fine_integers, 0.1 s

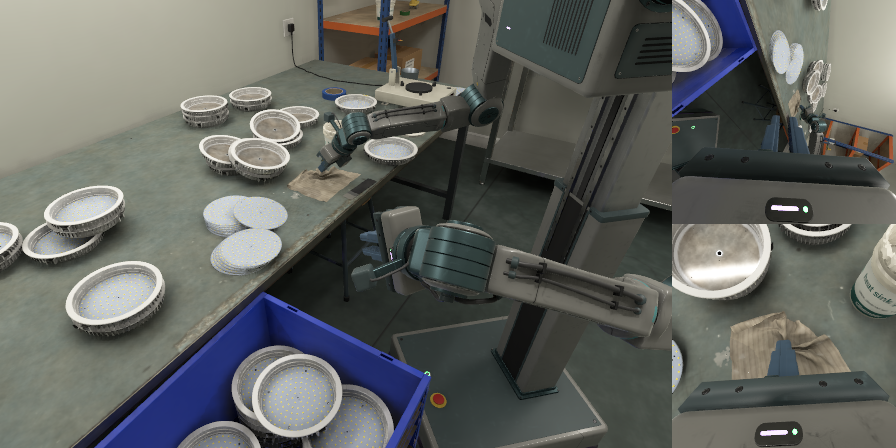R 439 -460 800, 37 -50 -78, -80 -60 0, 0. L 462 171 1003, 24 -83 -51, 10 -50 86, 12. Camera 607 656 1412, -15 -79 -59, -98 19 -1
43870,-46018,80045,24307,-12187,8465,0,46223,17067,100315,20991,2529,1895,1241

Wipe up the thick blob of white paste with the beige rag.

44343,-43476,80532,24567,-11677,8699,4,46268,17130,100268,20978,2518,1888,1241
